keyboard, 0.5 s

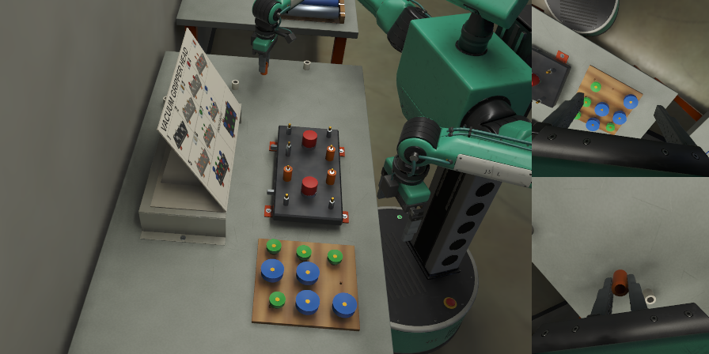R 49 1080 1547, 0 100 1, -36 1 -93, 22. L 319 887 757, 0 100 0, 28 0 -96, 110. Base. Camera 1151, 4 72 69, 100 -5 0

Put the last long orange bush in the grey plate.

R> d22 r23 s117 x8
